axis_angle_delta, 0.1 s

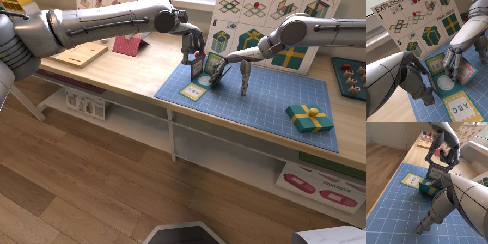R 581 -205 24, -23 25 -94, 70 71 2, 104, tips 9 -10 133, 25 111 135, 6 113 135, -11 113 132. L 676 -104 69, -18 -18 -97, -73 69 0, 25, tips 15 -22 122, 17 -80 124, 7 -47 80, -11 -43 71. Base. Head -5 51. Camera 131 -8 396, 63 -6 -77, -9 -100 0

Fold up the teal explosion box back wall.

right position: -0.1 0.0 -0.2; rotation: -0.38 0.92 -0.06 0.8; thumb: 0.0 0.0 0.1; index: 0.0 0.1 0.0; middle: 0.0 0.0 0.0; ring: -0.2 -0.4 0.1
left position: -1.9 -1.8 -0.1; rotation: -0.30 0.60 -0.74 0.2; gripper: 2.6; thumb: 0.0 0.1 0.0; index: 0.0 -0.2 0.0; middle: 0.0 0.0 0.0; ring: 0.0 0.0 0.0
base: 0.0 0.0 0.0
